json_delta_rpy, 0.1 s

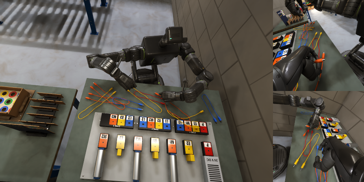R 419 -321 985, -19 19 -97, 71 70 0, 12, tips 17 28 107, 18 66 108, 6 43 74, -10 41 66, -21 39 59. L 485 -61 874, -37 8 -92, 21 98 0, 0, tips 15 -37 105, 19 -56 107, 6 -44 64, -10 -41 57, -22 -40 52. Base. Camera 861 -424 1742, -45 16 -88, 20 98 8

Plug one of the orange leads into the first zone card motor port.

{"right": {"position": {"x": -0.1, "y": -0.4, "z": -0.1}, "grip": 0.13}, "left": {"position": {"x": -11.0, "y": 6.8, "z": -13.7}, "rotation": {"roll": -0.2, "pitch": -0.9, "yaw": 0.2}, "grip": 0.01}}
